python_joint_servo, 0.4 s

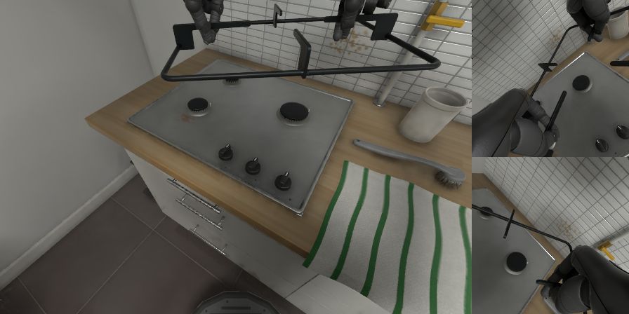R joints 131 36 -88 97 86 -103 76, 487 -167 481, 0 0 -100, 94 -34 0, 0, tips 10 52 118, 19 39 119, 6 45 63, -10 43 56, -22 42 51. L joints 127 30 -83 91 100 -79 32, 484 46 482, 0 -1 -100, -83 56 0, 0, tips 16 -43 123, 17 -51 125, 6 -45 63, -10 -43 56, -22 -41 51. Torso joints 247. Base. Head 0 45. Camera 116 1 611, 65 0 -76, 0 -100 0
right.servo_j([2.294, 0.632, -1.531, 1.693, 1.493, -1.799, 1.327])
right.gripper.move(0.000)
right.move_thumb(0.010, 0.052, 0.118)
right.move_index(0.019, 0.039, 0.119)
right.move_middle(0.006, 0.045, 0.063)
right.move_ring(-0.010, 0.043, 0.056)
right.move_little(-0.022, 0.042, 0.051)
left.servo_j([2.210, 0.522, -1.453, 1.582, 1.742, -1.382, 0.559])
left.gripper.move(0.000)
left.move_thumb(0.016, -0.043, 0.123)
left.move_index(0.017, -0.051, 0.125)
left.move_middle(0.006, -0.045, 0.063)
left.move_ring(-0.010, -0.043, 0.056)
left.move_little(-0.022, -0.041, 0.051)
torso.move(0.247)
base.move(0.000, 0.000, 0.000)
head.move(0.003, 0.785)

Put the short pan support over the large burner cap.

right.servo_j([2.295, 0.633, -1.529, 1.692, 1.496, -1.799, 1.328])
right.move_thumb(0.028, 0.083, 0.095)
right.move_index(0.023, 0.020, 0.106)
right.move_little(-0.021, 0.042, 0.051)
left.servo_j([2.211, 0.520, -1.453, 1.582, 1.743, -1.383, 0.558])
left.move_thumb(0.022, -0.082, 0.098)
left.move_index(0.027, -0.009, 0.096)
left.move_ring(-0.010, -0.044, 0.055)
left.move_little(-0.021, -0.041, 0.052)
base.move(0.016, 0.024, 0.003)
